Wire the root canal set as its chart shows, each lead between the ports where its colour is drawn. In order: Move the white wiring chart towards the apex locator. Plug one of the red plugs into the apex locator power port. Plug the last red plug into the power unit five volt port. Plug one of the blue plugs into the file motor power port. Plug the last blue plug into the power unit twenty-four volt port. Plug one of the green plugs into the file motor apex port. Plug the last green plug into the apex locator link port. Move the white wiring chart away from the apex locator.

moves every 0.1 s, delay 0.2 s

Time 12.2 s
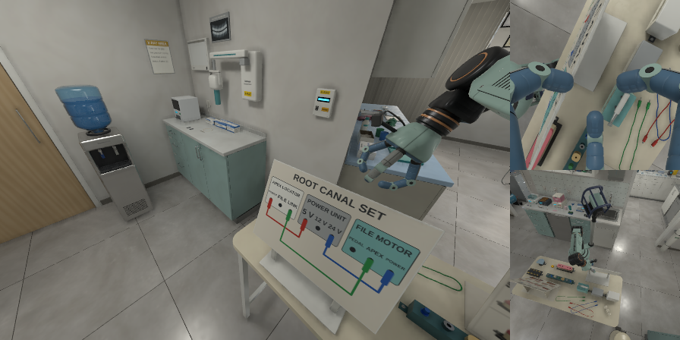C532 R571559338453588506568532566045t500470633i526515632m474515632e565518256

R490507507499499501500
R495504504
R499501502500500501500
hold
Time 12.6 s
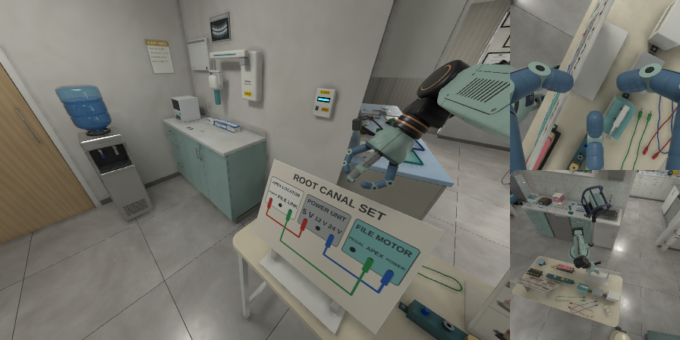C532 R565562343452587503566534566045t500470633i526515632m474515632e565520260

hold
R493506499t500503500i496498500m504498500
R485512498500499500500
R480517498t500506500i496498500m504498500
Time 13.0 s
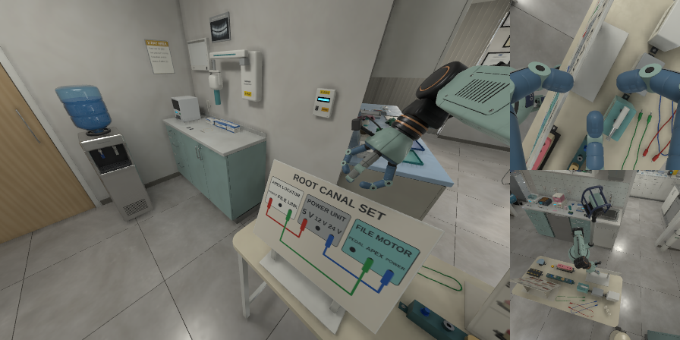C532 R565563343451587504566535566044t500470633i526515632m474515632e565520260

R480520499501499500500t500505500i496497500m504497500
R483521500t500504500i496497500m504497500
R488519500t500503500i496497500m504498500
R491515500t500503500i496498500m504498500
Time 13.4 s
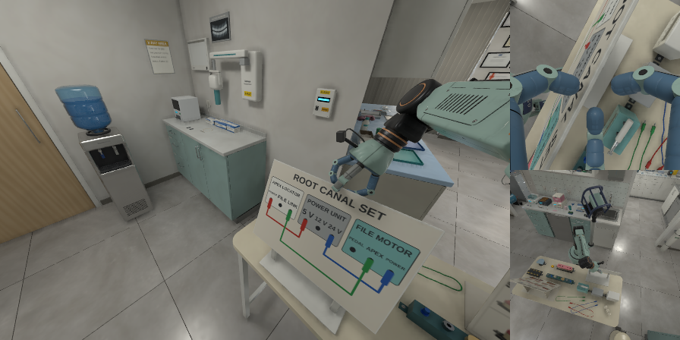C532 R557570342451587503565534568032t500476633i521512632m479512632e562518257

R494511500t500503500i496498500m504498500
Rt500503500i496498500m504498500
Rt500504500i496498500m504498500
R500500500t500504500i496498500m504497500
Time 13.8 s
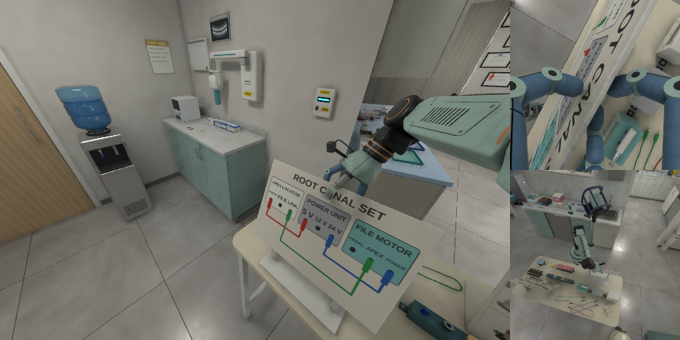C532 R553577342451587504565534568023t500480633i516509632m484510632e561518256

Rt500504500i496498500m504497500
Rt500504500i496498500m504497500
Rt500499500i496497500m504498500
Ri496497500m504498500
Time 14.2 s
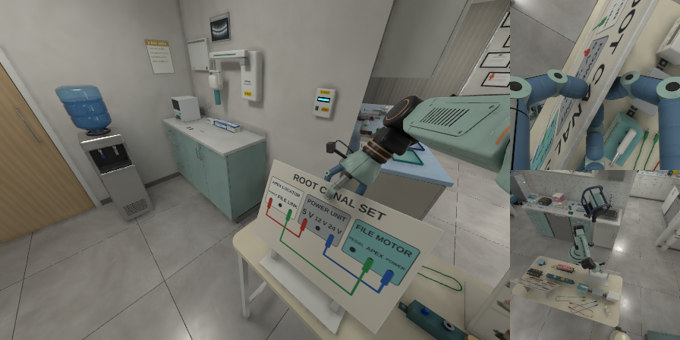C532 R553577342451587504565534568013t500484633i512507633m488506633e561518256

Ri496497500m505498500
Ri495498500m504498500
Rt500502499i499500499m501500499
Rt500506497i494497495m505497495
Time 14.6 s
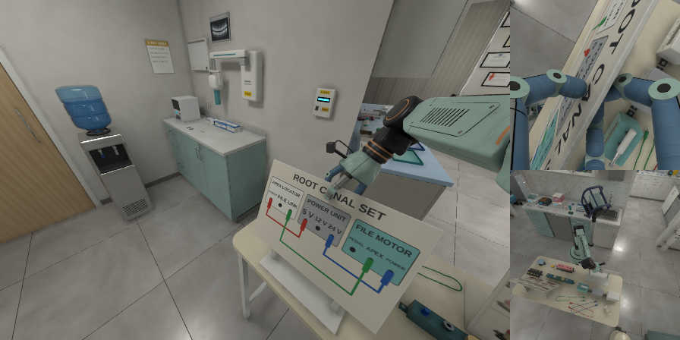C532 R553577342451587504565534568006t500483633i507504633m493504633e561518256

Rt500506500i497499499m503498499
Rt500503499i494498497m505497497
Rt500508494i488494490m512494490
Rt500513490i482491483m518490483
Rt500513490i481491482m519490482
Rt500514490i482490483m518490483
Rt500513491
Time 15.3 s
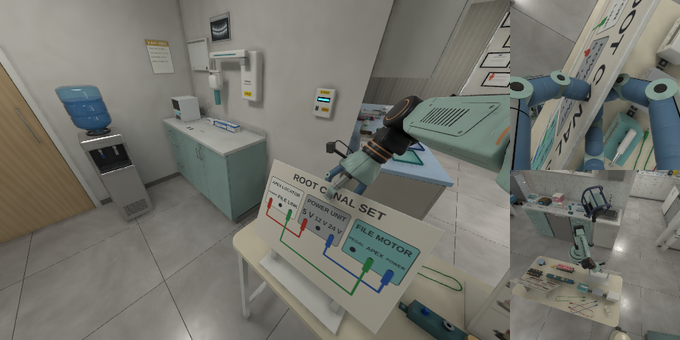C532 R553577342451587504565534568001t500486632i505502632m494502632e561518256

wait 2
R496498496501499498500
R491495491502499497500
R486493485504500495500
R482490481505500494500
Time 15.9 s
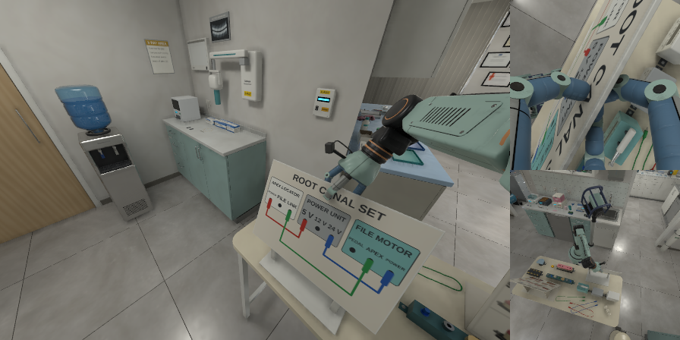C532 R552576341452588504565532568001t500487632i505502632m495502632e560518255

R475488482505501495500
R468485488505504495500m518490483
R461482497503508496500
R456481506502511499500t500514490i481489482m519489483
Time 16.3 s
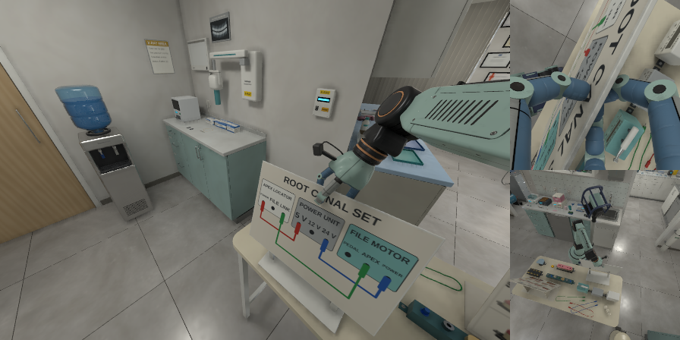C532 R543573335460591512569522569001t500487632i505503632m495503632e557514243

R455483513501513500500
R457485517500515501500
R461488520500517501500m519489482
R464491523500518501500
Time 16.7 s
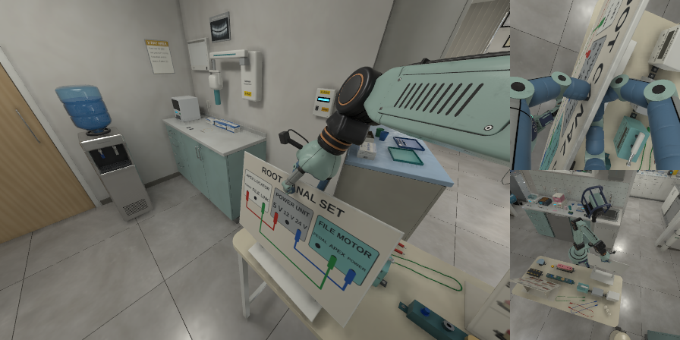C532 R524566338466592520581518557000t500487633i505503633m495503633e555513238

R469493525501518501500
R473496525501518501500
R476497525501519501500
R478498526500519500500
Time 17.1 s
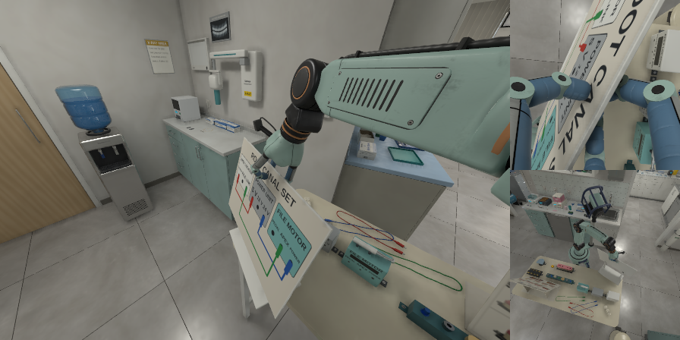C532 R509563348472592529592518533000t500487633i505503633m495503633e553514246

R479499526500518500500
R479499525501518501500
R479499525501518501500
R479499525501518500500
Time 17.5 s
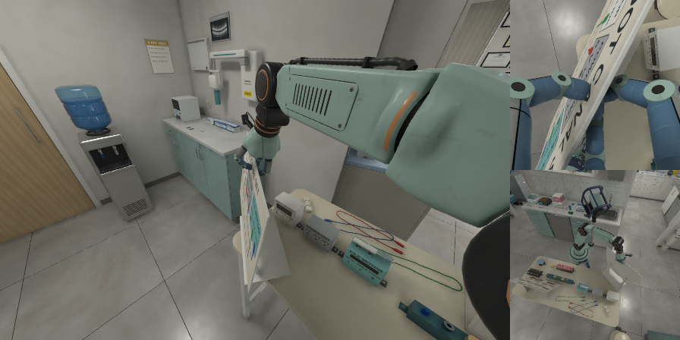C532 R499563360481592535598518506000t500487633i505502633m495503633e546518257

R479501524501517500500
R481503522501516500500
R484506519501514501500
R487509516501512501500
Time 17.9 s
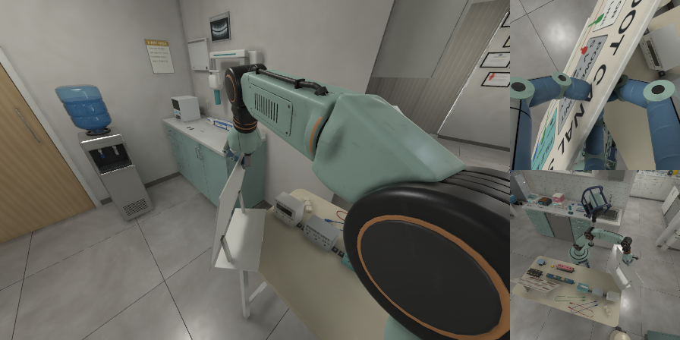C532 R490564370491592539596518481000t500487633i505503633m495503633e537526269

R492512510501508500500
R496514505
R499510501500501500500
R500505499500500501500
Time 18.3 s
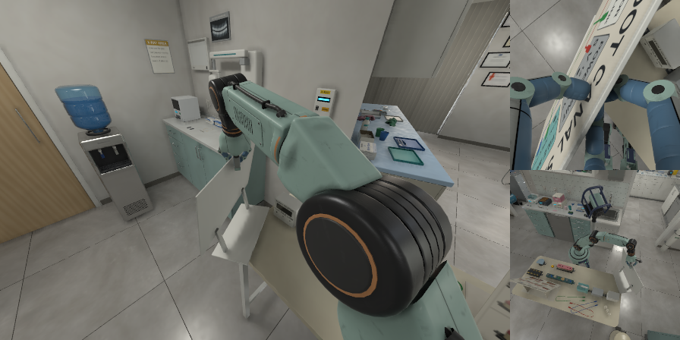C532 R486570377497591541592518466000t500487633i505503633m495503633e529534277

R503502497
R507500496501500503500
R513500494502500504500
R518501492502500505500
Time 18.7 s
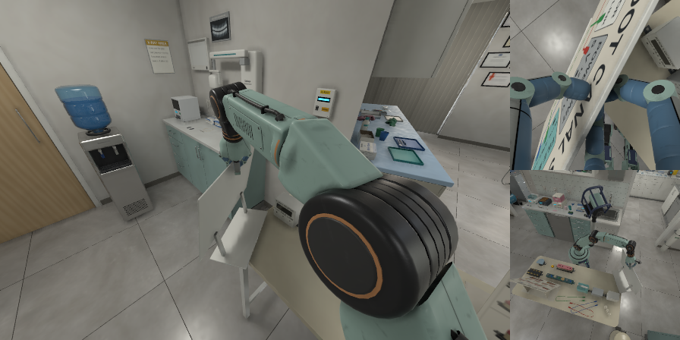C532 R486573377496591541592519466000t500487633i505502633m495503633e530533277

R520502491502500507500
R520503491503500507500
R518504492502500506500
R515504493501500505500
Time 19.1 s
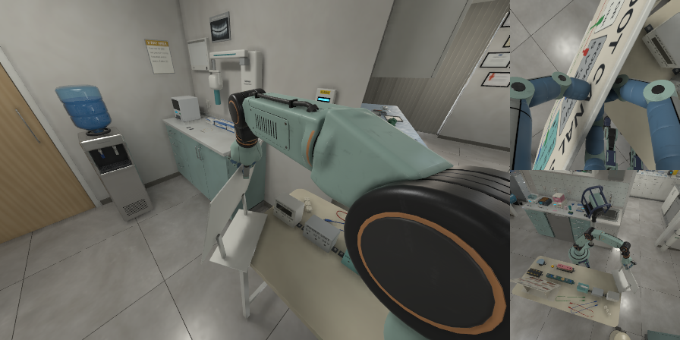C532 R493575374489589543590528466000t500487633i505502633m495503633e537526270

R510503496501500503500
R506502497501500502500
hold
R501501499
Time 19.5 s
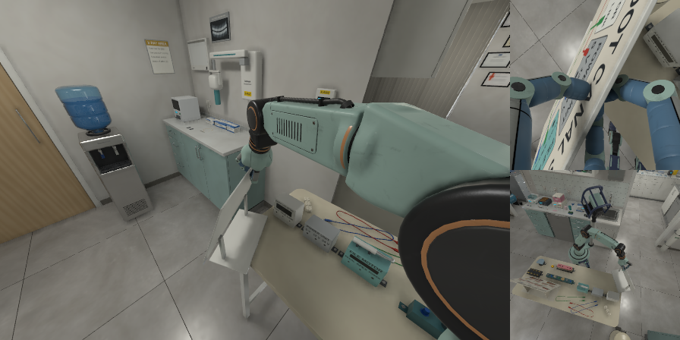C532 R499576372484587546588534467000t500487633i505502633m495503633e543522264

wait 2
Rt500507495i489494492m510494492
R501499498t500501500i499500500m501500500
R501496497t500498500i502501500m498501500
R502491495t500496500i503502500m497502500
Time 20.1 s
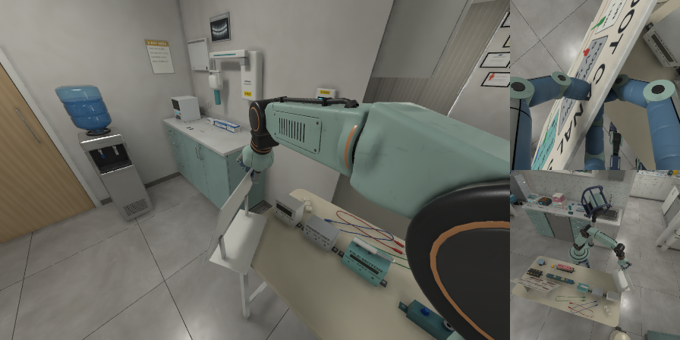C532 R499576372483587546588534467001t500486633i505502633m495502633e544521263

R503485492t500492499i510506499m491506499
R504480490i508505499
R504475487t500499499
R508474486t500503500
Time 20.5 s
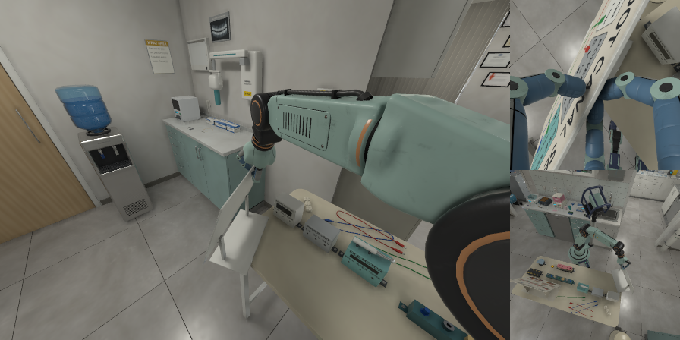C532 R500571369483587546588534467015t500480633i512506633m489506633e545520261

R526488490498501499500i501501500
R544507495497503498500
R552520498495505496500
R553526498494506495500
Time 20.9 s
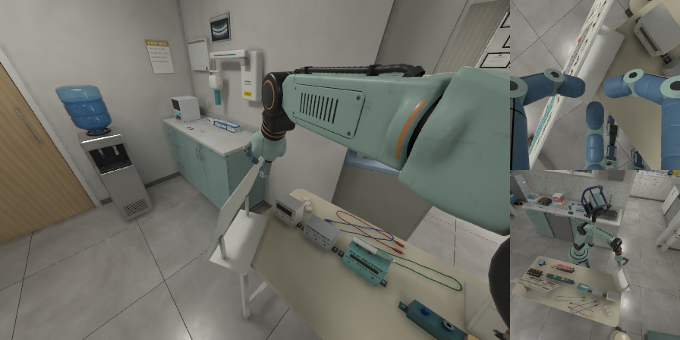C532 R509564364484588545588533466020t500481633i515509633m485509633e548518256

R552528498494506495500
R553529498493506495500
R554529498493507495500
R553529498493507494500
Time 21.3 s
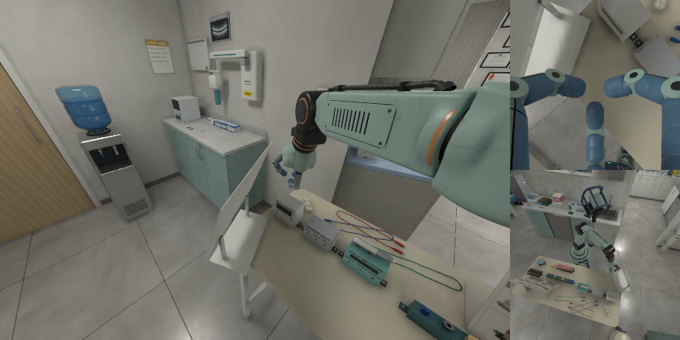C532 R532576363493592538586525456020t500482633i516509633m485509633e552517253

R553530498493506494500
R552530498493506495500
R553530498492506495500
R553530498492506495500
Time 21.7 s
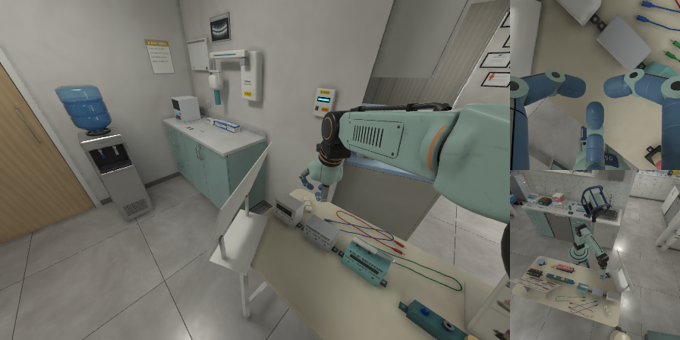C532 R555589362503596529583513446020t500482633i516509633m485509633e555518257

R553529498493506495500
R553529498493506494500
R553529498492505495500
R553530498492505495500
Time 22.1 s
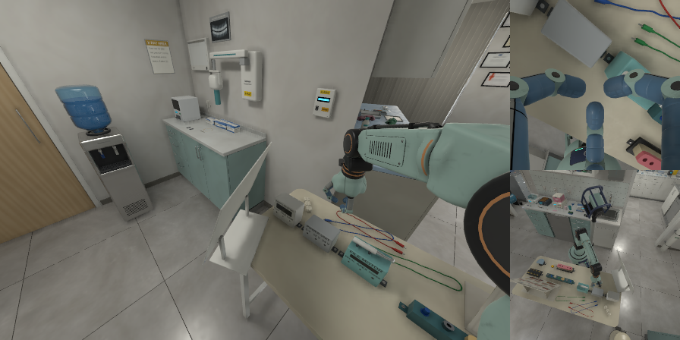C532 R579602361511598517578502438020t500482633i516509633m485509633e559522265

R553529499493506495500
R553529499493506495500
R553530498493505495500
R553530498492505496500
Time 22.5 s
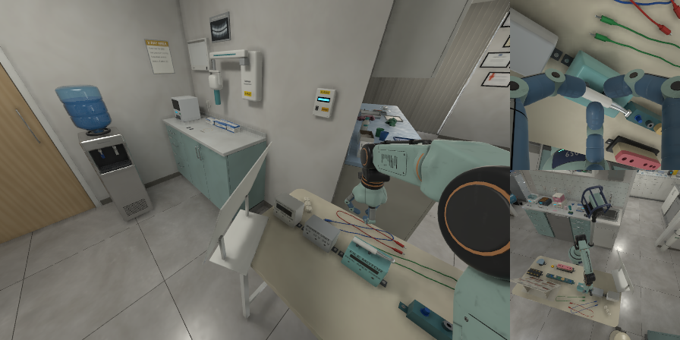C532 R603615360519598504573489432020t500482633i516509633m485509633e566529275

R553529498492505496500
R553530498493504496500
R553531497493504496500
R552531497493504496500
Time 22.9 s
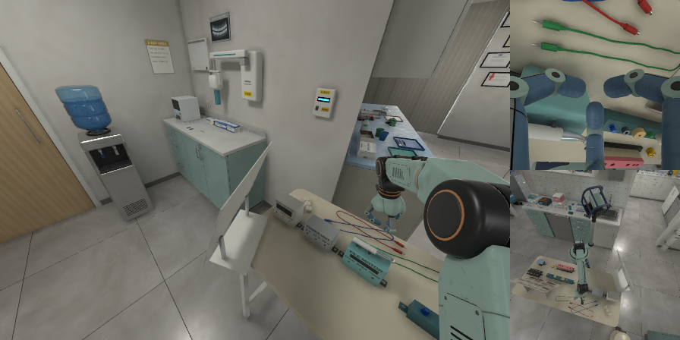C532 R626628359524597491567477429020t500482633i516509633m485509633e577541286

R550531496493504496500
R547529496494503497500
R540526496496502497500
R531521496497502497500
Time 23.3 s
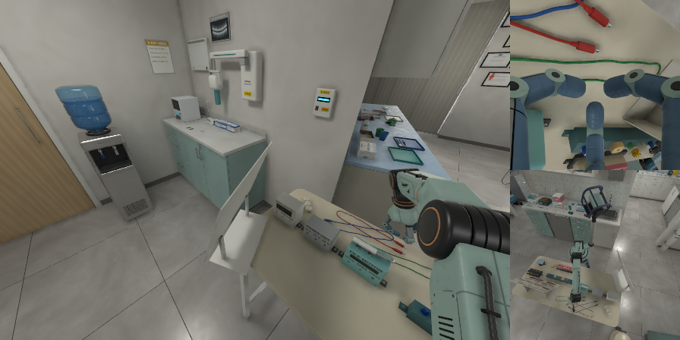C532 R648641357527594479561466428020t500482633i516509633m485509633e589558295

R520514497498501498500
R513509499498501499500
R506504499
R502502500
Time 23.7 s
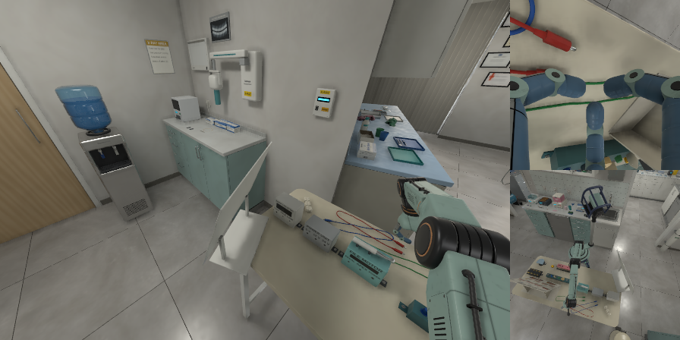C532 R660649355528592474558462428020t500482633i516509633m485509633e598573299

hold
hold
hold
hold
R500499501
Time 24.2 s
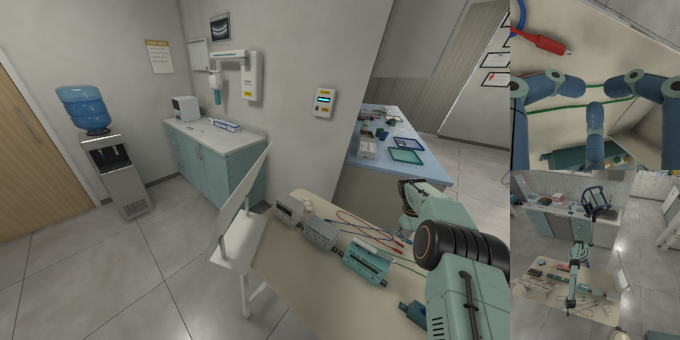C532 R662650355529592473558461428020t500482633i516509633m485509633e599576299

hold
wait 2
B503502500
B510509500
B518517500
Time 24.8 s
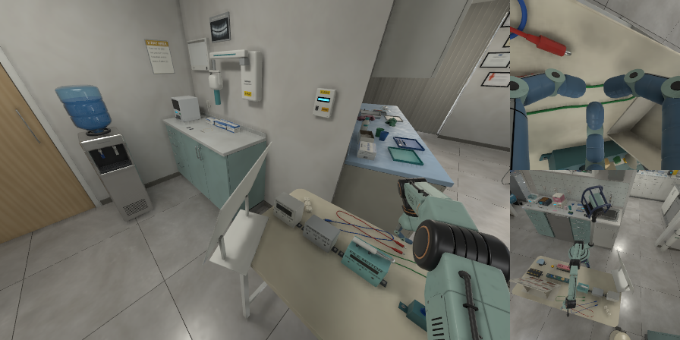C532 R662650355529592473558461428020t500482633i516509633m485509633e599576299

B523522500
B524522500
B518517500
B508508500
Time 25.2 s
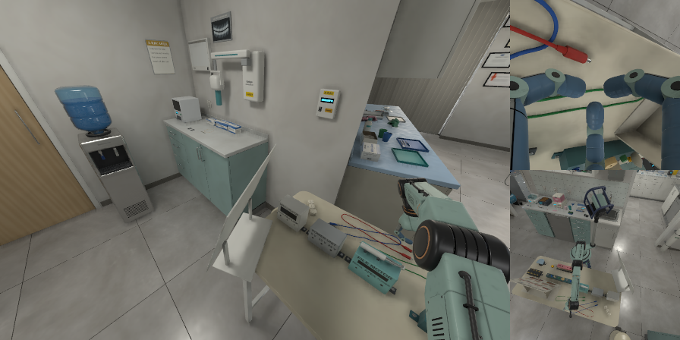C532 R662650355529592473558461428020t500482633i516509633m485509633e599576299

hold
hold
hold
hold
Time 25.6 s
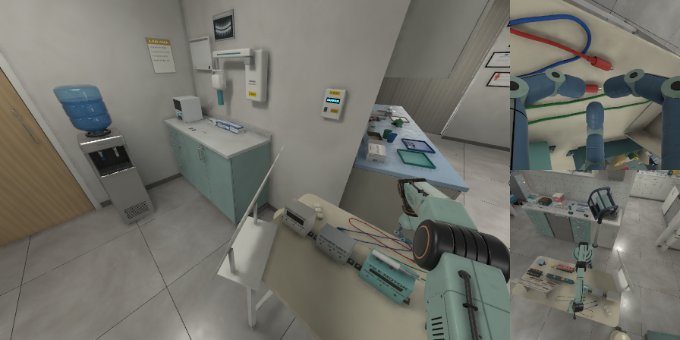C532 R662650355529592473558461428020t500482633i516509633m485509633e599576299

hold
R500500500
hold
hold
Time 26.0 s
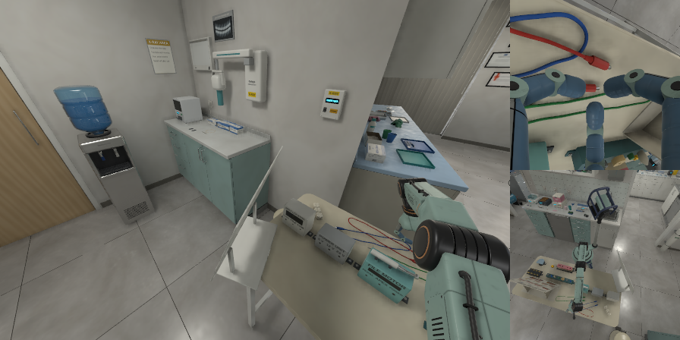C532 R662650355529592473558461428020t500482633i516509633m485509633e599576299

Rt500507506
Rt500510503
Rt500516493
Rt500518490
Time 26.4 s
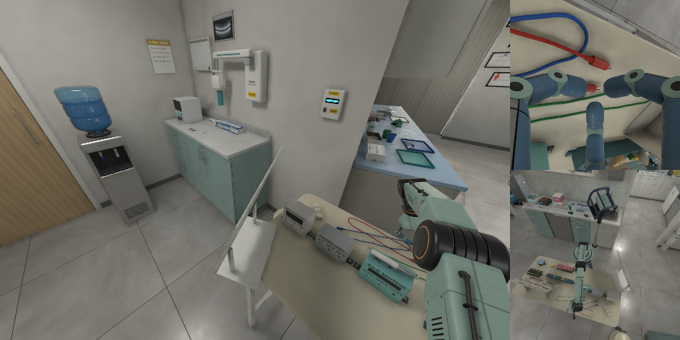C532 R662650355529592473558461428018t500485637i516509633m485509633e599576299

Rt500517489
Rt500515488
Rt500514487
Rt500513486
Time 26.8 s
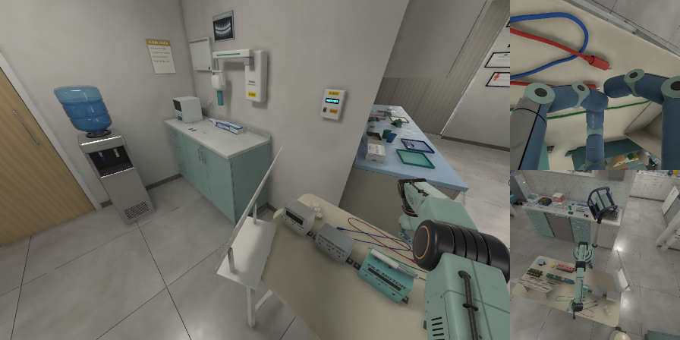C532 R662650355529592473558461428012t500507625i516509633m485509633e599576299

Rt500512485
Rt500510486
hold
hold
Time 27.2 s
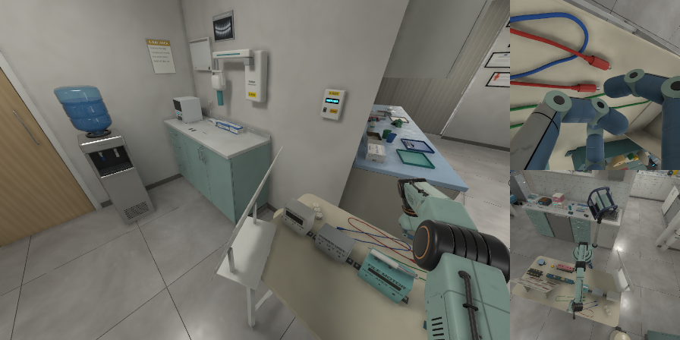C532 R662650355529592473558461428024t500524607i516509633m485509633e599576299

hold
hold
R500500499t500500501
Rt500500502
Rt500500501
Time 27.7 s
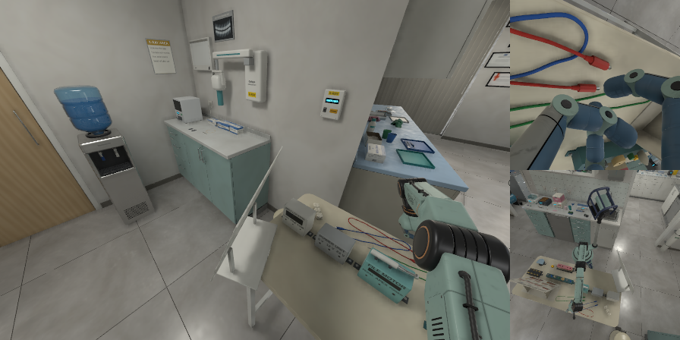C532 R662650355529592473558461428026t500528600i516509633m485509633e599576299

Rt500500498
hold
R500501500
R501506501500501500500
R503513503500503500500
R504521504500504500500t500500501
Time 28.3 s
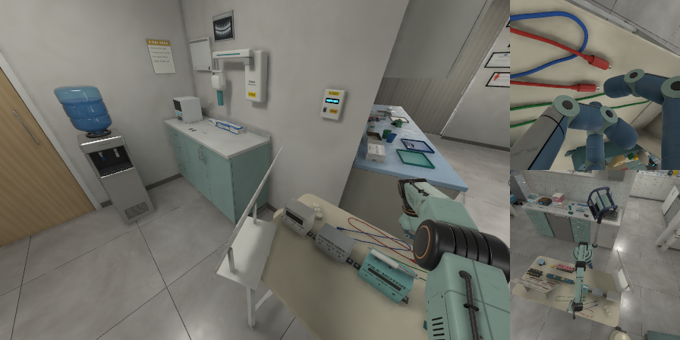C532 R662650355529592473558461428026t500528600i516509633m485509633e599576299

R504524505500504500500
R503522504500503499500t500500502
R502518502500502499500
R501511501
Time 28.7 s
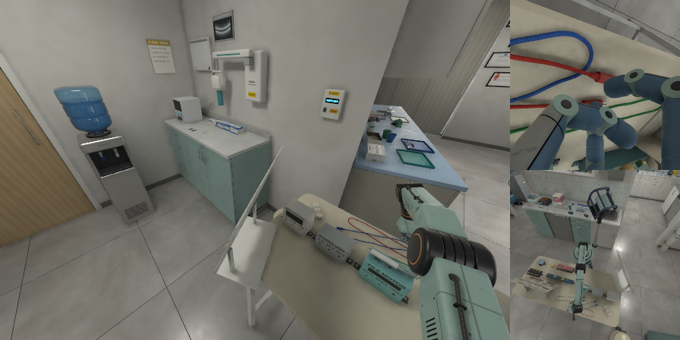C532 R663658357527592472554461426026t500528600i516509633m485509633e601586301

R500506501t500500498
Rt500500497
R500501500
hold
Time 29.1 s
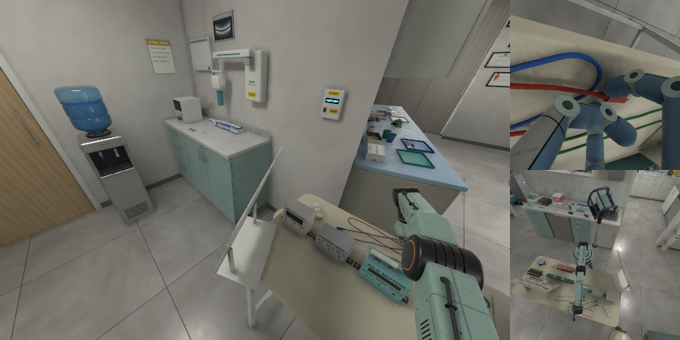C532 R663663357527592471552461425026t500528601i516509633m485509633e602592302

Rt500500501
Ri494497501m506496501
Rt500500502i493496500m507496500
Rt500500502i490494492m510494492
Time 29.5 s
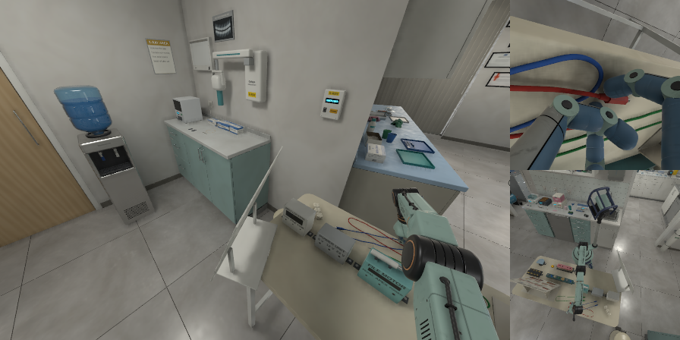C532 R663663357527592471553461425026t500528599i515509633m485509633e602591302

Rt500500502i490494492m510494492
Ri490494491m510494491
Rt500500498i489496491m511496491
Ri489499491m511498491
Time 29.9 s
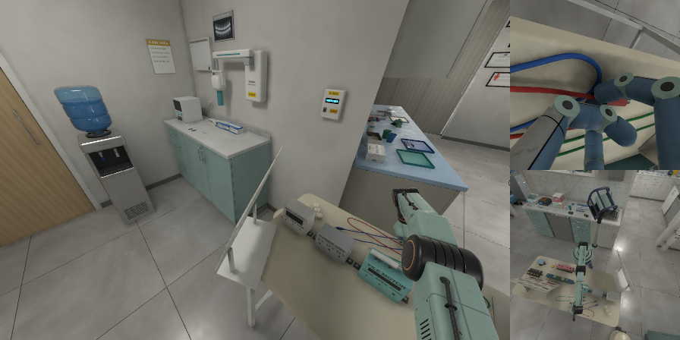C532 R663664357527592471553461425015t500528602i509503629m491503629e601591302

Ri489500492m511500492
hold
hold
R497491501500496500500
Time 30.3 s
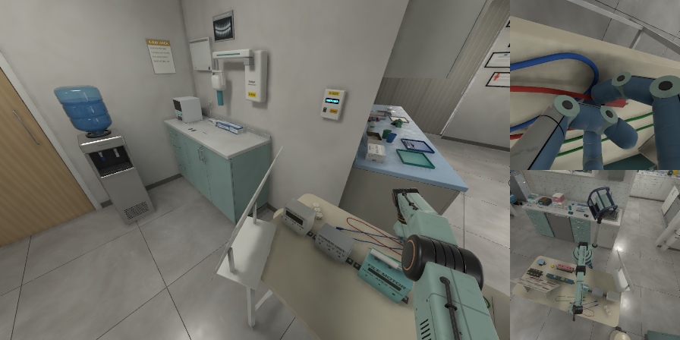C532 R663663357527592471553461425014t500528600i508501628m492501628e602591302

R494480503499491500500
R490467506498485499500
R487459508498481499500
R484447509497476498500
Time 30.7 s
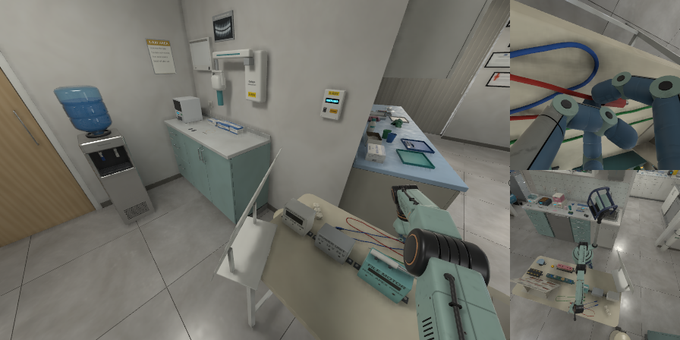C532 R662658358530591473559460430014t500528600i508501628m492501628e600586302

R481439510497472497500
R480434511497470496500
R480433511497469496500
R480434511498469496500
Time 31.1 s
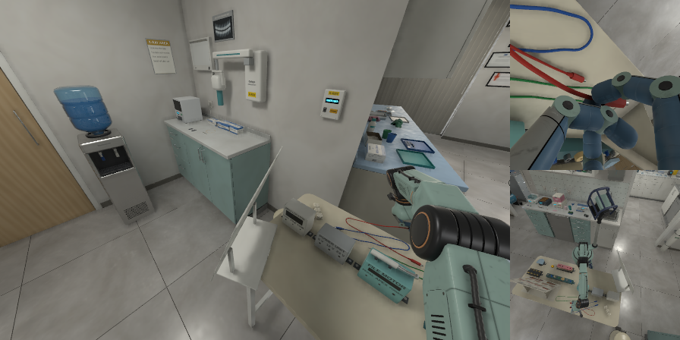C532 R655634363543589483579455459014t500528600i508501628m492501628e591564298

R481436511498470497500
R481435511498470496500
R482435511499470496500
R482435511500470496500
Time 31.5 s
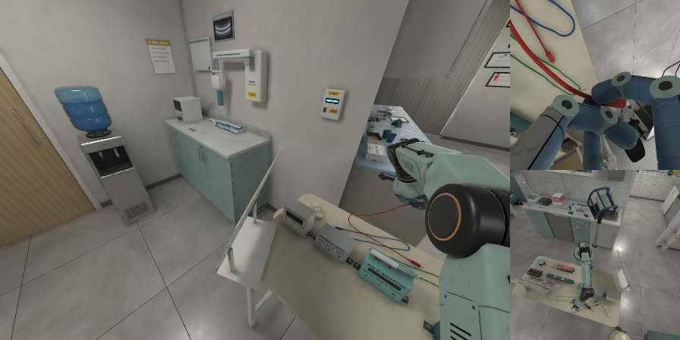C532 R647605368551586503586449500014t500528600i508501628m492501628e580544288

R482436511501470496500
R482435512501469496500
R483435512502469496500
R483435512502469497500
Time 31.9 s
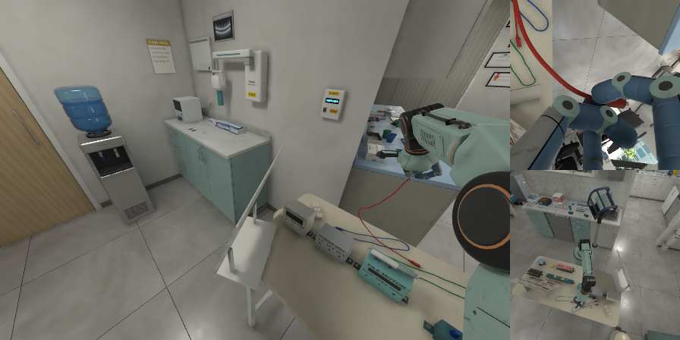C532 R638576374550582527573443537013t500528600i508501628m492501628e574532277

R484436511502470497500
R486445511503474497500
R488455510503478498500
R491466507502483499500
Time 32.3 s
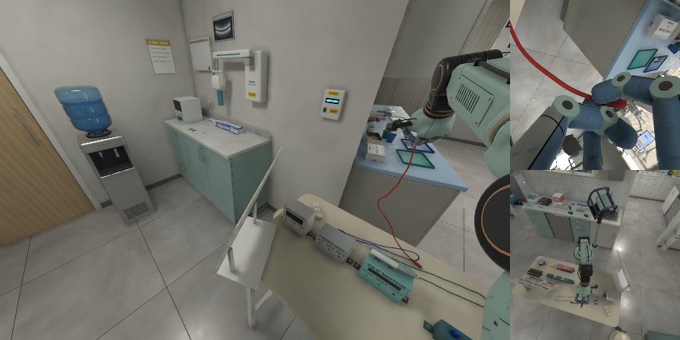C532 R630548379537578550547438562014t500528600i508501628m492501628e573528273

R495476506501488500500
R498488503501494500500
hold
hold
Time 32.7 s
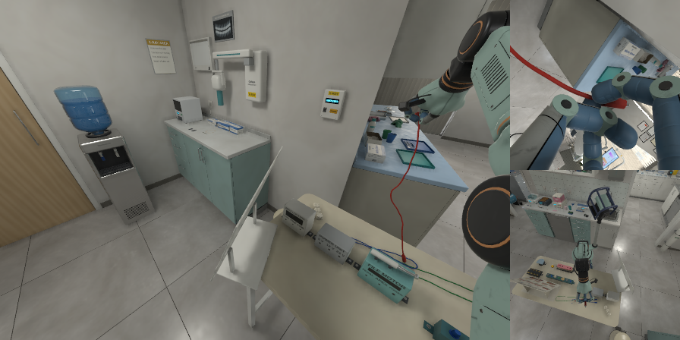C532 R626535382526576559531435570014t500528600i508501628m492501628e579534278

hold
R500500501
hold
hold
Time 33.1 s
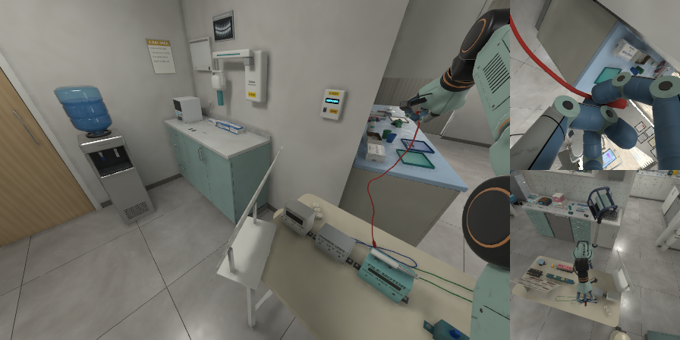C532 R626534382526576560530435569014t500528600i508501628m492501628e579534278

hold
hold
hold
hold
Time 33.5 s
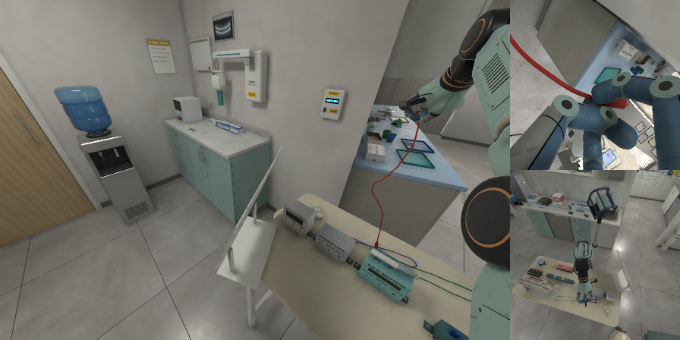C532 R626534382526576560530435569014t500528600i508501628m492501628e579534279

hold
hold
hold
hold
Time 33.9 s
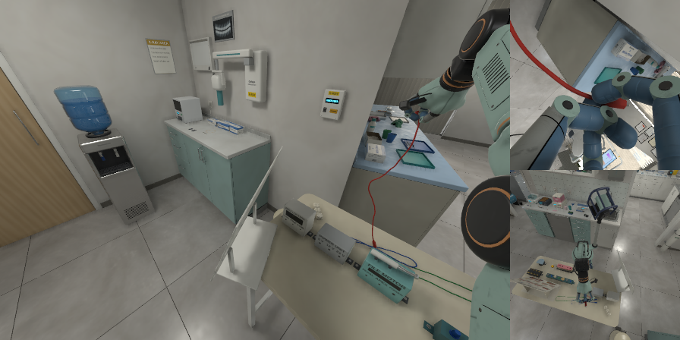C532 R626534382526576560530435569013t500528600i508501628m492501628e579534279

hold
R498489497504500498500
R495476494509500496500
R491461490513499494500
